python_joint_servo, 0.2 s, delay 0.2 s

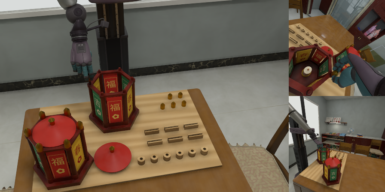R joints 69 65 43 121 19 -24 -75, 449 -143 1034, 0 1 -100, 100 -1 0, 15, tips 14 30 125, 24 58 126, 6 61 125, -10 40 61, -21 40 56. Torso joints 956. Base. Camera 1427 -115 1756, -74 15 -65, 19 98 0
arm.servo_j([1.212, 1.140, 0.742, 2.119, 0.336, -0.424, -1.314])
arm.gripper.move(0.015)
arm.move_thumb(0.014, 0.030, 0.125)
arm.move_index(0.024, 0.058, 0.126)
arm.move_middle(0.006, 0.061, 0.125)
arm.move_ring(-0.010, 0.040, 0.061)
arm.move_little(-0.021, 0.040, 0.056)
torso.move(0.956)
base.move(0.000, 0.000, 0.000)

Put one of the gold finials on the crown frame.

arm.servo_j([1.279, 1.226, 0.762, 2.075, 0.269, -0.357, -1.307])
arm.gripper.move(0.000)
arm.move_thumb(0.015, 0.036, 0.124)
arm.move_index(0.023, 0.054, 0.125)
arm.move_middle(0.006, 0.060, 0.125)
